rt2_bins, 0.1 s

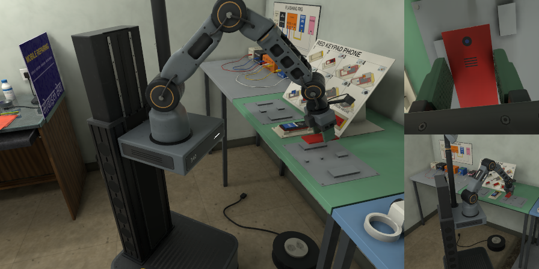R 542 228 69, 26 24 -94, 67 -74 0, 48. Base. Camera 617 -696 540, -46 75 -48, 87 50 -6

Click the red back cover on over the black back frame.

0 115 142 128 128 128 128 151 128 128 128
